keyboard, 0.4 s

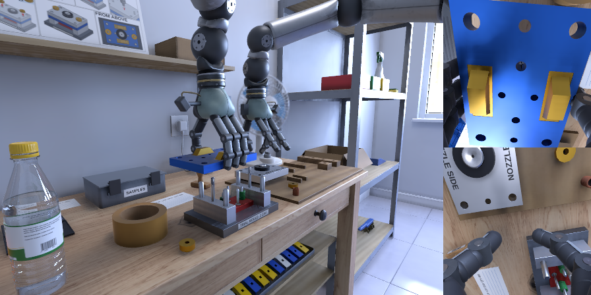R 103 121 769, 0 100 -1, 62 -1 -78, 31, tips 0 -26 145, 23 100 132, 0 24 147, -23 100 131. L -17 105 547, 2 100 0, -71 2 71, 103, tips 0 62 145, 23 -59 147, 0 -59 147, -23 -59 147. Base. Camera 1017, 0 15 99, 100 2 0

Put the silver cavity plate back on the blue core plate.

R> d27 f19 w74 q3 L> d37 f20 w35 x14
